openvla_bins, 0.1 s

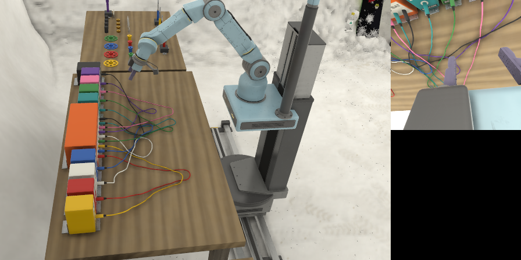R -306 -253 1839, -49 72 49, -15 -62 77, 72. Base. Camera 1138, 7 -78 -62

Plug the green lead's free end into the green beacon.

done
